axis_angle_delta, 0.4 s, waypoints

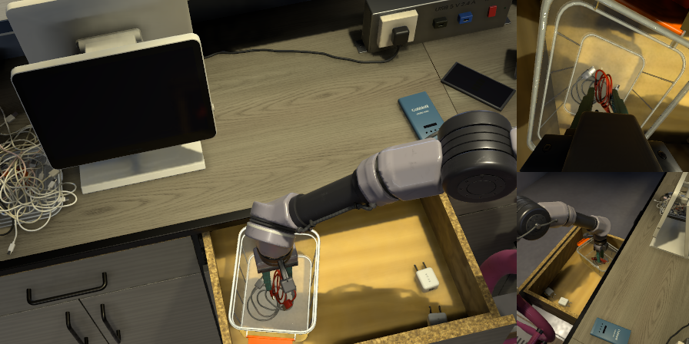R 420 626 50, 0 0 -100, 0 -100 0, 30. Camera -189 714 1365, 56 -6 -83, -20 -98 -6

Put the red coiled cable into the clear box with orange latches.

position: -0.1 0.0 3.2
